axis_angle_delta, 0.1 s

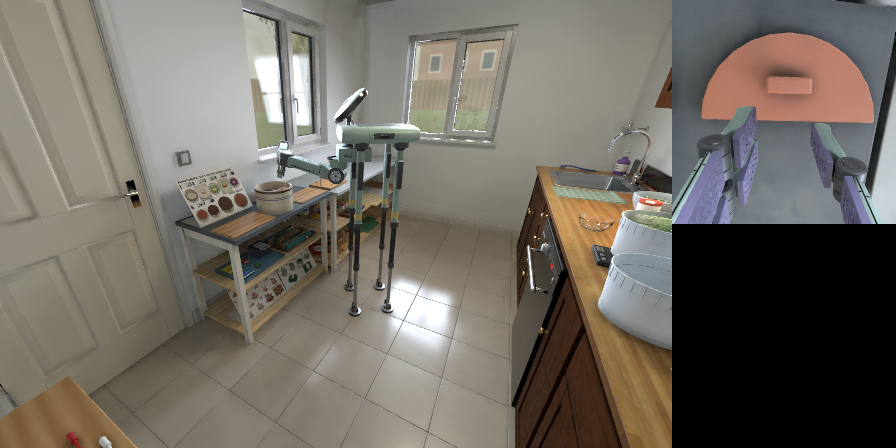R 639 -508 900, 17 -9 -98, -48 -88 0, 40. Base. Camera 383 1782 1467, -7 -91 -41, -100 8 -1

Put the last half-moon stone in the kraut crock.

position: 0.0 0.0 0.0
base: 0.0 0.0 0.0
